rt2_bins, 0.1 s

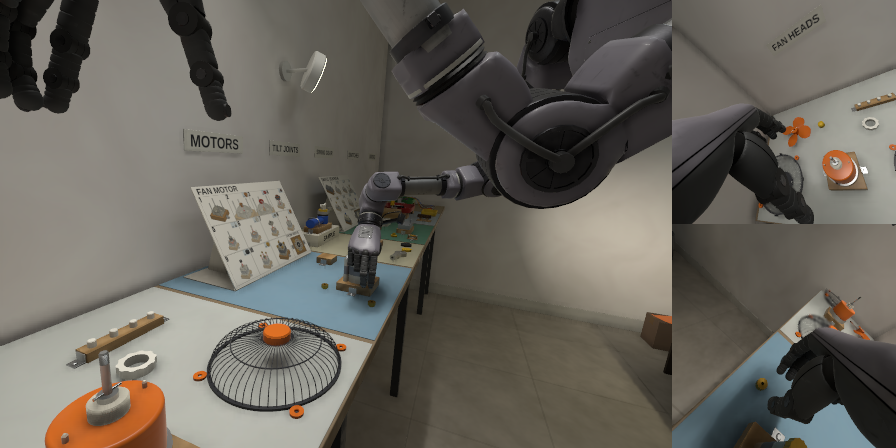R 337 -365 64, 0 1 -100, 26 97 1, 32, tips 15 23 125, 23 70 125, 5 70 125, -11 40 66, -27 38 59. L 602 158 394, 0 0 -100, -100 0 0, 96, tips 15 12 123, 26 -105 124, 5 -106 125, -16 -106 122, -40 -102 103. Base. Camera 468 399 360, -5 -98 -20, -100 4 5

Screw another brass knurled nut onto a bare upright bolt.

0 128 129 126 128 128 128 171 128 128 128 128 128 128 128 128 128 128 128 128 128 128 128 128 128 128 128 128 128 0 128 128 128 128 128 128 128 128 128 128 128 128 128 128 128 128 128 128
